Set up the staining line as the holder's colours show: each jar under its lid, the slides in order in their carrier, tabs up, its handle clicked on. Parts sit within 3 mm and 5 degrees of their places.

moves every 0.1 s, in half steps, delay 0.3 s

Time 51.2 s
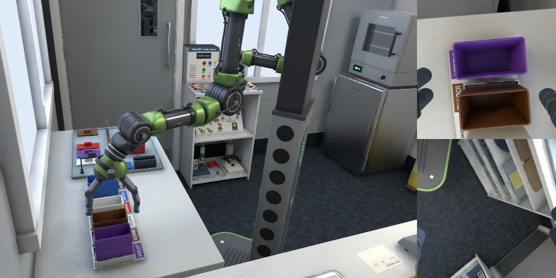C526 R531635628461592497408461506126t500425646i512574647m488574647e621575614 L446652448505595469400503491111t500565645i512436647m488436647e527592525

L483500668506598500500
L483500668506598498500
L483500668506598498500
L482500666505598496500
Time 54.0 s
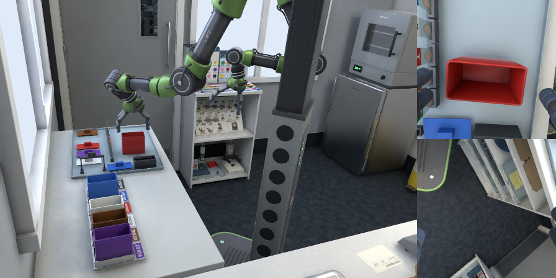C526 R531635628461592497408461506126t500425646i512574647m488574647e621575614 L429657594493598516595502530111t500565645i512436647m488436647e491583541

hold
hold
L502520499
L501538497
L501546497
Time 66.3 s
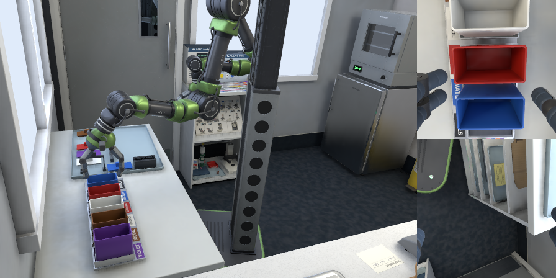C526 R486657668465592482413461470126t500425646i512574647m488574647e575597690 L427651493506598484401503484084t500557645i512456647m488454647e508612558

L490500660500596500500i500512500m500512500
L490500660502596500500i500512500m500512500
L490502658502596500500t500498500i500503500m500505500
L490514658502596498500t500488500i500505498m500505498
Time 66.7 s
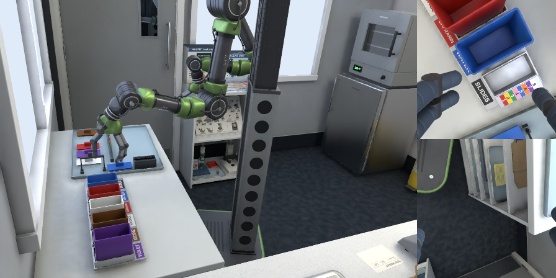C526 R486657668465592482413461470126t500425646i512574647m488574647e575597690 L425650518498598482407504535070t500557645i512470647m488468647e515613565

L490532650500592498500t500496500i500503500m500504500
L493568628500578498500t500491500i500504500m500505500
L494600600502560500500t500488500
L496616566502540500500t500488500
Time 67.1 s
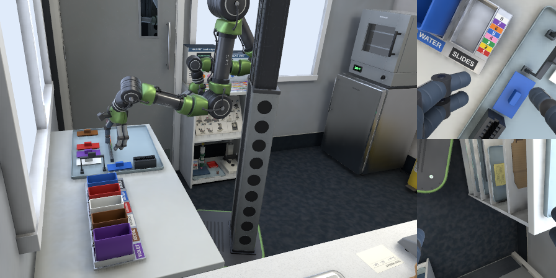C526 R486657668465592482413461470126t500425646i512574647m488574647e575597690 L423651540490598484433505574057t500550645i512477646m488475646e519613568

L499612538502522500500t500488500
L502578518t500488500
Lt500488500
L502514502t500488500
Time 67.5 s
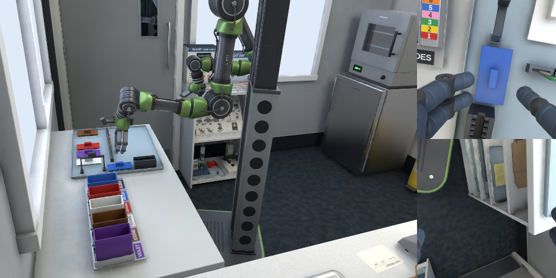C526 R486657668465592482413461470126t500425646i512574647m488574647e575597690 L422668557486598488461506592041t500538645i512479646m488479647e520613568

Lt500495499i500505499m500505499
Lt500488496i500511497m500512497
Lt500498500i500501500m500501500
L502510500500502500500t500492498i500503499m500503499
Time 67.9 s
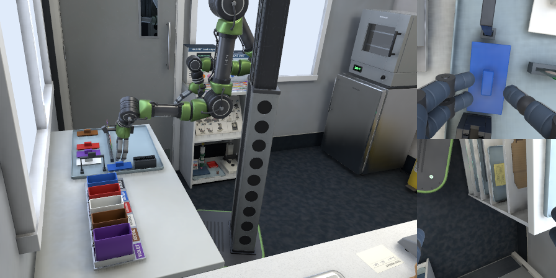C526 R486657668465592482413461470126t500425646i512574647m488574647e575597690 L422674558486598489462505593028t500525645i512480646m488479646e520613568

L500526500t500503502i500494502m500493502
L500538500m500495501
L500538500500502502500t500504502
L500530500t500497501i500504501m500504501
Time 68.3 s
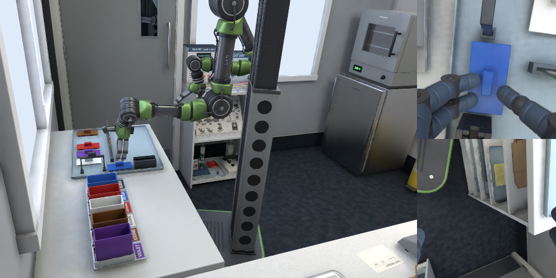C526 R486657668465592482413461470126t500425646i512574647m488574647e575597690 L422675558486598489463505593016t500518644i512485645m488485645e520613568

L502520500m500505500
L500512500t500495500i500505500m500505500
Lt500494500i500506500m500506500
Lt500494500i500506500m500505500
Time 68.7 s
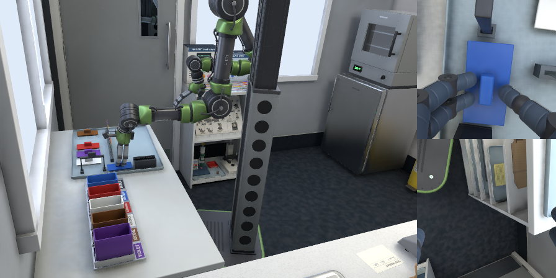C526 R486657668465592482413461470126t500425646i512574647m488574647e575597690 L422680558486598489464505593020t500520646i512483647m488482647e519613568

Lt500495500i500501500m500505500
L502502500t500497498i500503498m500502499
Lt500493497i500507497m500505498
L502500500t500490495i500510496m500508496
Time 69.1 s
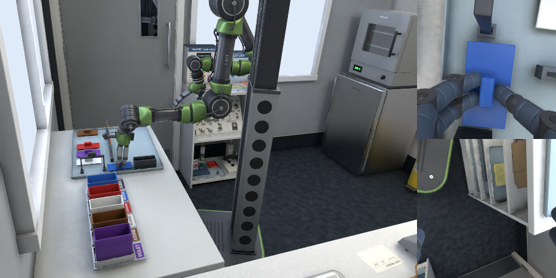C526 R486657668465592482413461470126t500425646i512574647m488574647e575597690 L422681557485598489464505593011t500515646i512487648m488487647e519613568

L502480500t500489495i500510496m500509496
L502456500m500508497
L500420500
L504392498
L524378487498500506500
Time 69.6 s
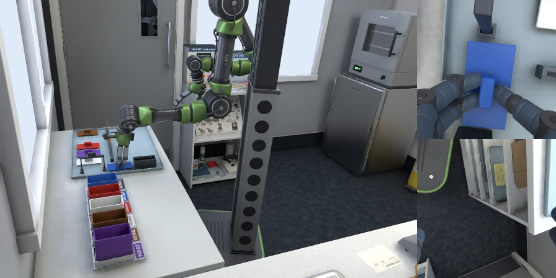C526 R486657668465592482413461470126t500425646i512574647m488574647e575597690 L422681557485598489464505593009t500514645i512487647m488487646e519613568

L547376469494500512500
L567382450492498518500
L574388432488498520500
L564408407488498518500
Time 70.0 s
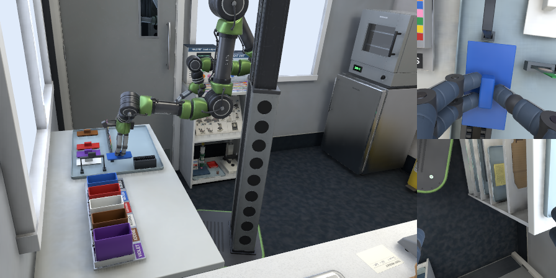C526 R486657668465592482413461470126t500425646i512574647m488574647e575597690 L424663556484598488464505593009t500514645i512487647m488487646e523613569

L545432385488500512500
L513468366490500502500
L485500356496500496500
L465522351500500490500
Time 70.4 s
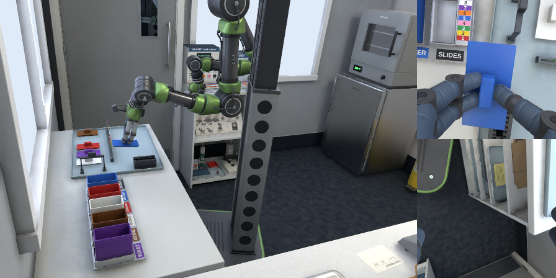C526 R486657668465592482413461470126t500425646i512574647m488574647e575597690 L433648547474595483463506593009t500514645i512487647m488487646e531613573

L457532351504500486500
L455532351508500484500
L455528355510500484500
L465526375510500486500
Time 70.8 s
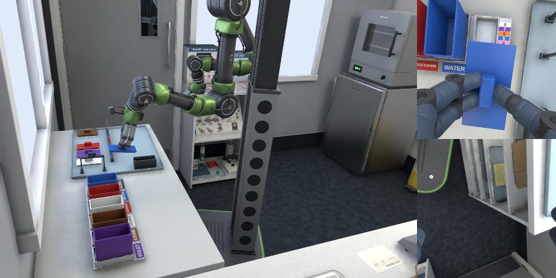C526 R486657668465592482413461470126t500425646i512574647m488574647e575597690 L432646522475595481463509592009t500514645i512487647m488487646e516613565

L474526403510500490500
L485518444
L495508474
hold
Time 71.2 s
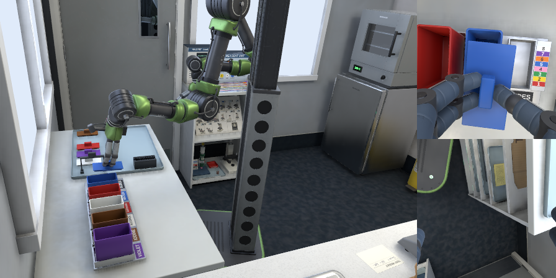C526 R486657668465592482413461470126t500425646i512574647m488574647e575597690 L426651501482597486464507593009t500514645i512487647m488487646e503610551

L502498500
hold
hold
L496508516498498498500
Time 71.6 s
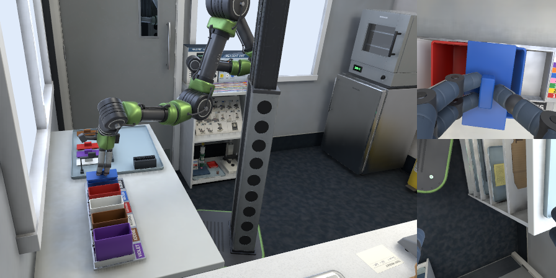C526 R486657668465592482413461470126t500425646i512574647m488574647e575597690 L424653494485598489464505593009t500514645i512487647m488487646e498607545

L489518530498496496500
L489522534498496496500
L491518526498496496500
L498516514
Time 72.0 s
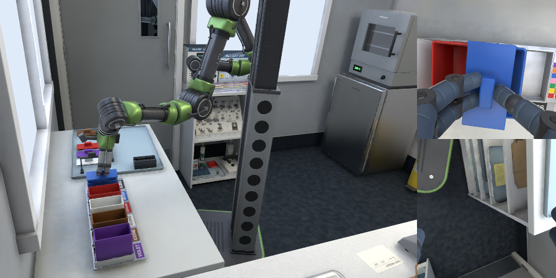C526 R486657668465592482413461470126t500425646i512574647m488574647e575597690 L424653494485598489464505593009t500514645i512487647m488487646e498607545

L500514506
L502514502
L502512502
L502508502
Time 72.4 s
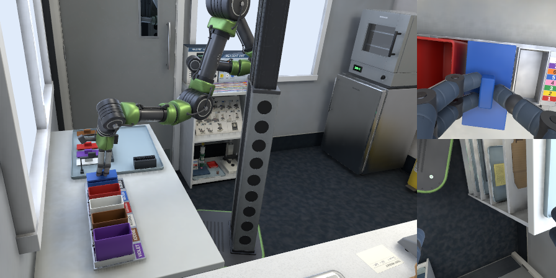C526 R486657668465592482413461470126t500425646i512574647m488574647e575597690 L422657499488598488462507592009t500514645i512487647m488487646e499608548

hold
hold
Lt500493497i500507497m500507497
Lt500497499i500503499m500502499
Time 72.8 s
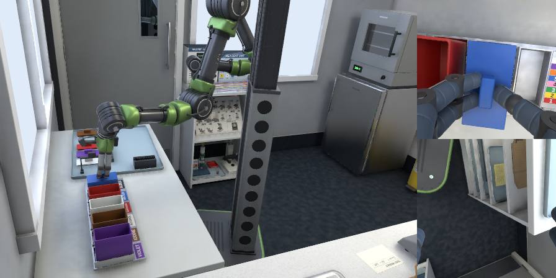C526 R486657668465592482413461470126t500425646i512574647m488574647e575597690 L422659499488598488462507592009t500513645i512488647m488487646e499608548

Lt500501500i500499500m500499500
L500494500t500502500i500498500m500498500
L500470502500502500500t500503500i500497500m500497500
L498444508500508500500t500501500i500500499m500499500
L485440534496532502500t500505500i500494500m500495500
L472454563492560506500
L460476589484578514500m500496500
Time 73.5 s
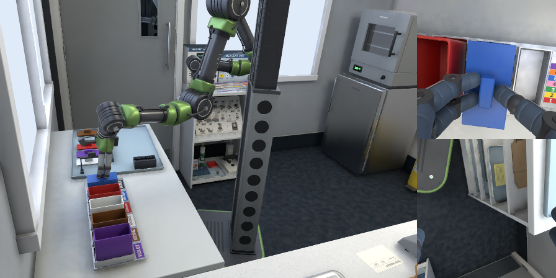C526 R486657668465592482413461470126t500425646i512574647m488574647e575597690 L422657499488598488462507592014t500516645i512485647m488485646e498608548

L456488603474586519500i500498500
L455496607465588523500
L458498603461590523500t500501500
L460500597460590519500
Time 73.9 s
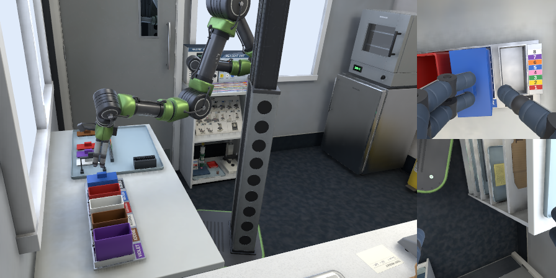C526 R486657668465592482413461470126t500425646i512574647m488574647e575597690 L417650509480597487492512599023t500521645i512480647m488480647e497608551

L462500589458590515500
L464500583458590511500
L466500577456590509500
L468498575456592505500
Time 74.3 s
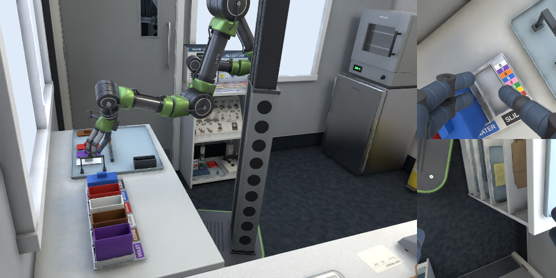C526 R486657668465592482413461470126t500425646i512574647m488574647e575597690 L409650525460590482537534586025t500522645i512479647m488480647e501610559

L468500573456592501500
L468498571456592495500
L468498569458590491500
L468498569458590487500
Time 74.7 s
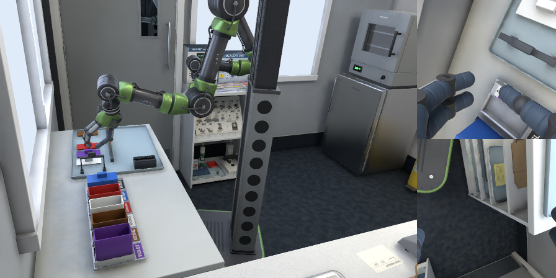C526 R486657668465592482413461470126t500425646i512574647m488574647e575597690 L403650536448584483567552553025t500522645i512479647m488480647e501611562

L466498569460590481500
L464498573463590477500
L462498577463590471500
L460496581465588465500
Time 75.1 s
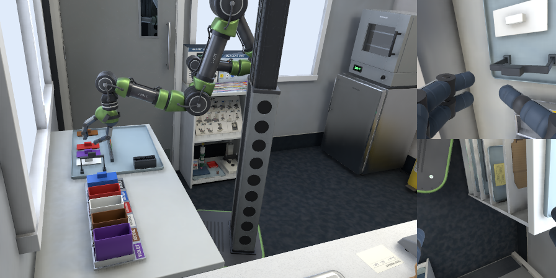C526 R486657668465592482413461470126t500425646i512574647m488574647e575597690 L398650547444583491583556500025t500522645i512479647m488480647e498610565

L458498585467586457500
L454504593473582449500
L452518595477576445500
L456556587483570458500
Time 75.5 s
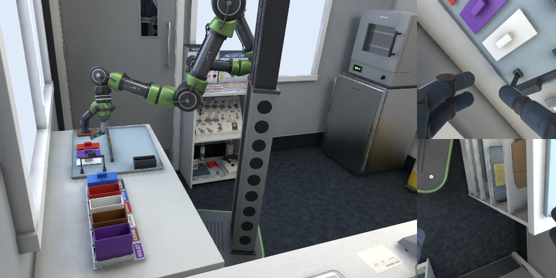C526 R486657668465592482413461470126t500425646i512574647m488574647e575597690 L392650560455589499576538448025t500522645i512479647m488480647e489607569

L466596569489562476500
L483620546494544492500
L493616524498526500500
L500582510500512502500
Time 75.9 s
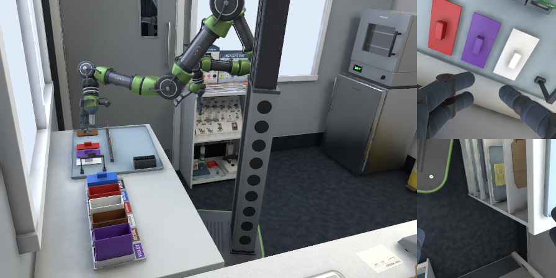C526 R486657668465592482413461470126t500425646i512574647m488574647e575597690 L384654575481598500552510415025t500522645i512479647m488480647e471598577

L502546502
hold
hold
hold
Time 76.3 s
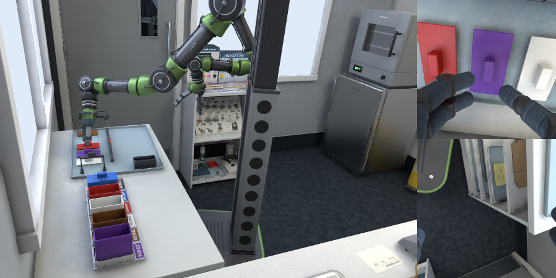C526 R486657668465592482413461470126t500425646i512574647m488574647e575596690 L382672581486599500534505406025t500522645i512479647m488480647e466594580

hold
L504516498
L504532498
L502538498
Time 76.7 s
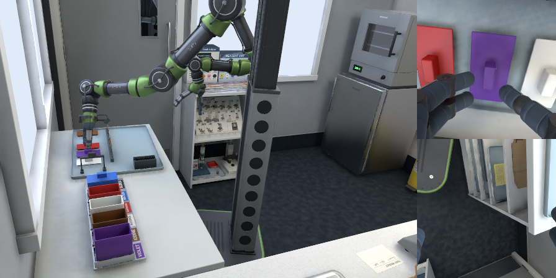C526 R486657668465592482413461470126t500425646i512574647m488574647e575596690 L382674581485599500534505406025t500522645i512479647m488480647e465594580

L502534498t500497500i500505500m500504500
L502524498t500496500m500505500
L502514498i500505500m500505500
Lt500496500i500505500m500505500
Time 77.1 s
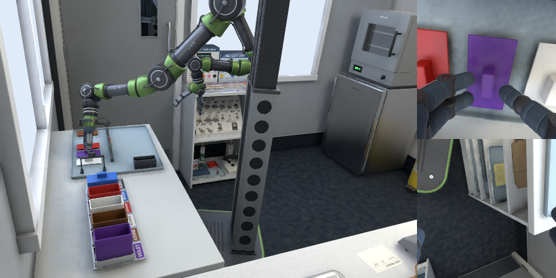C526 R486657668465592482413461470126t500425646i512574647m488574647e575596690 L382679581485599500534505406025t500522645i512480647m488480647e464593581

L502502500t500496500i500505500m500505500
Lt500496500i500505500m500505500
L502500500t500501501i500506500m500505500
Lt500498499i500502499m500502499
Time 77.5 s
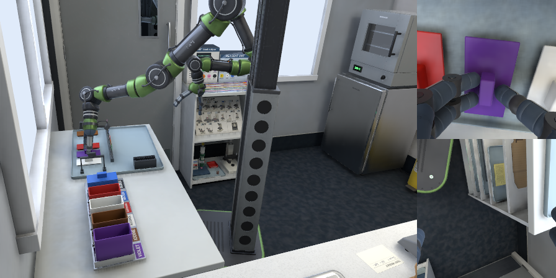C526 R486657668465592482413461470126t500425646i512574647m488574647e575596690 L382681580485599501534506406013t500516645i512486647m488486647e462591581

Lt500493497i500505498m500504498
L502484498t500488495i500507496m500507496
L502452496m500507497
L506412488i500508497m500508497
L515378474
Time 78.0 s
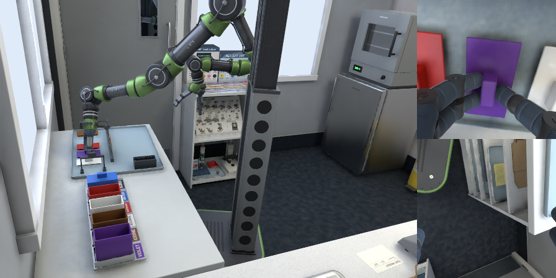C526 R486657668465592482413461470126t500425646i512574647m488574647e575596690 L382681581485599501534506406010t500515645i512488647m488488646e462591581

L527364451
L540368423
L551390395
L559416373
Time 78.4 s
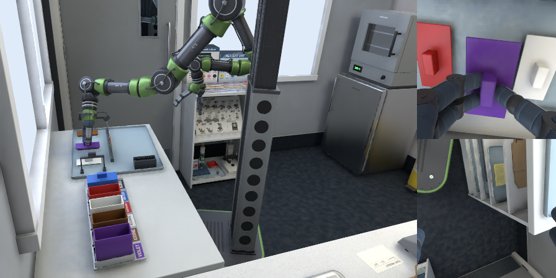C526 R486657668465592482413461470126t500425646i512574647m488574647e575596690 L382667578485599500534506406009t500515645i512488647m488488646e467595579

L565444360500498500500
L572466352
L572480348498498500500
L574490346498498500500
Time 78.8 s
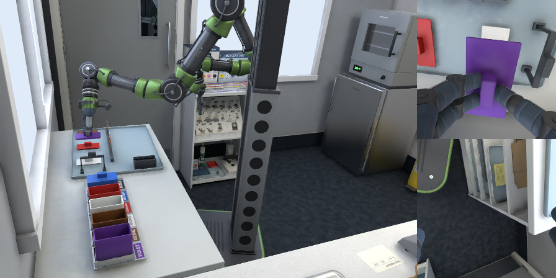C526 R486657668465592482413461470126t500425646i512574647m488574647e575596690 L391649559485599501534506406009t500515645i512488647m488488646e479603571

L574496346
L572498348
L572498348498498500500
L572498348
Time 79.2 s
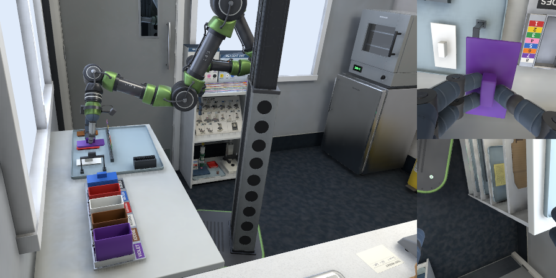C526 R486657668465592482413461470126t500425646i512574647m488574647e575596690 L401647537485599501535506406009t500515645i512488647m488488646e487606565

L572498348
L574500348498498500500
L574498348
L574498348
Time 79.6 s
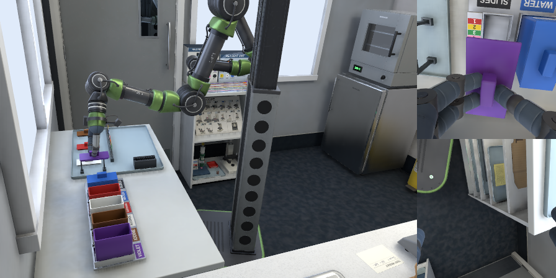C526 R486657668465592482413461470126t500425646i512574647m488574647e575597690 L412647512485599501536506407009t500515645i512488647m488488646e493608559

L572498348498498500500
L572498348
L572498348
L572498348500498500500
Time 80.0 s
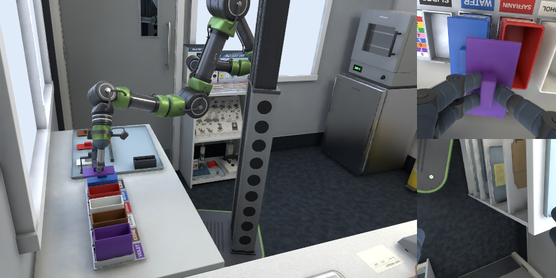C526 R486657668465592482413461470126t500425646i512574647m488574647e575597690 L425647484485599501536506407009t500515645i512488647m488488646e496608550

L574498348
L572496348498498500500
L567510364498498500500
L555530391
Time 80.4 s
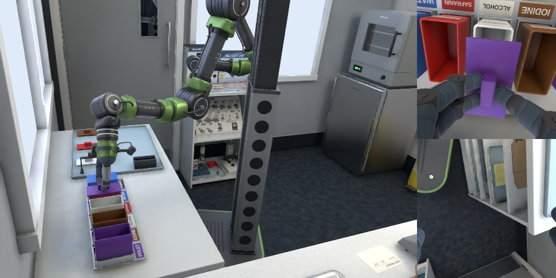C526 R486657668465592482413461470126t500425646i512574647m488574647e575597690 L435647462485599501537507407009t500515645i512488647m488488646e495605542

L538540427498498500500
L521528462
L508512486
L502502498
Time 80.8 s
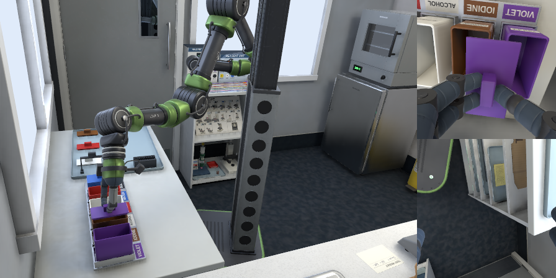C526 R486657668465592482413461470126t500425646i512574647m488574647e575597690 L446651439485599501538507408009t500515645i512488647m488488646e494599527

hold
hold
L506508486500502500500
L511516474502502502500
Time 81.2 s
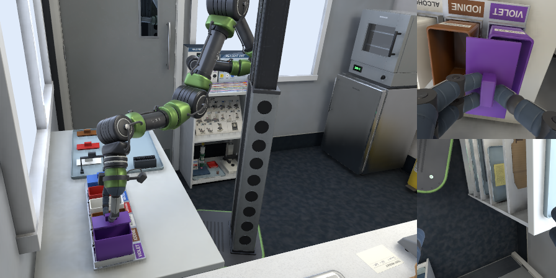C526 R486657668465592482413461470126t500425646i512574647m488574647e575597690 L447653437485599500538506408009t500515645i512488647m488488646e494599526

L513520472502502502500
L510518480502502502500
L506514490
L504512498
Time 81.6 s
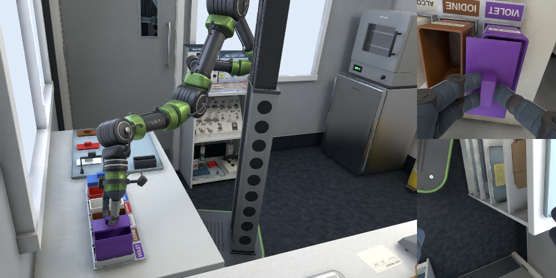C526 R486657668465592482413461470126t500425646i512574647m488574647e575597690 L448656434485599501537507408009t500515645i512488647m488488646e494597523

L502512500
L502512502
hold
L500504502
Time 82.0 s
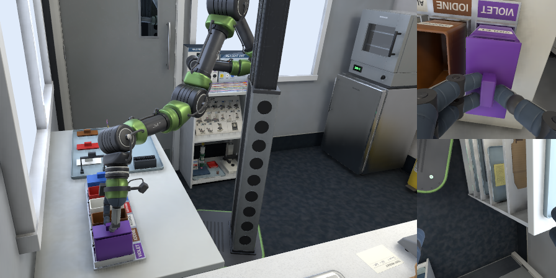C526 R486657668465592482413461470126t500425646i512574647m488574647e575597690 L448658432484599502537508407009t500515645i512488647m488488646e494596522

hold
hold
hold
L502500502t500495499i500504499m500504499
L502498502t500499500i500501500m500501500
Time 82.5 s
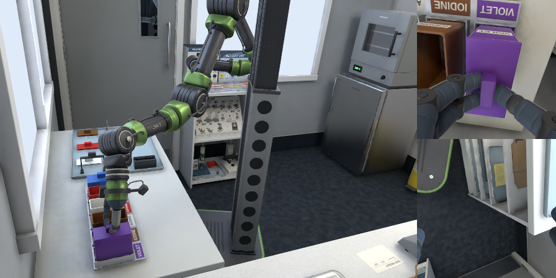C526 R486657668465592482413461470126t500425646i512574647m488574647e575597690 L448659432484599502537507407009t500515645i512488647m488488646e494596522

Lt500502500i500498500m500499500
L502494502t500503500i500497500m500497500
L502472504t500504500i500496500m500496500
L498446512500504500500t500501501i500500499m500500499
L487442552500514498500t500495499i500504499m500504499
L472454599500528498500t500497500i500501500m500501500
L463474637502538496500i500502500m500502500
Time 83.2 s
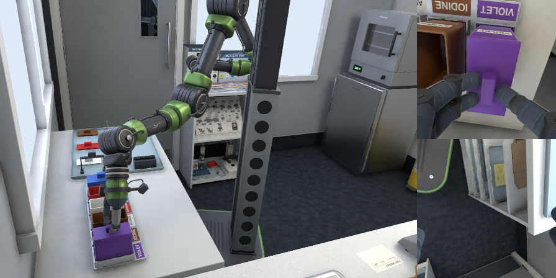C526 R486657668465592482413461470126t500425646i512574647m488574647e575597690 L448657432484599502537507407016t500519645i512485647m488485647e494596522

L458486655502544496500t500500501i500499501m500499501
L456494661502546496500i500499500m500499500
L456498663500548496500m500499500
L456500663500548496500
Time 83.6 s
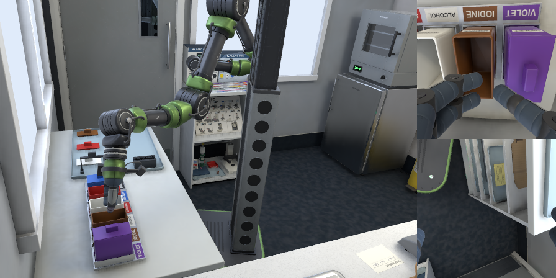C526 R486657668465592482413461470126t500425646i512574647m488574647e575597690 L444650447486599504522507403011t500516645i512487646m488487646e496602531

L456500663500548496500
L456498661502548496500
L456498663502548496500
L456498663502546498500
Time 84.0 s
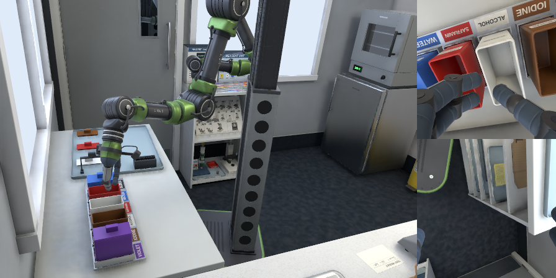C526 R486657668465592482413461470126t500425646i512574647m488574647e575597690 L436650474490599507496506400012t500515646i512486646m488486646e501608547

L456498663500546498500
L454498661500546498500
L454500661500548496500
L456500663500548496500
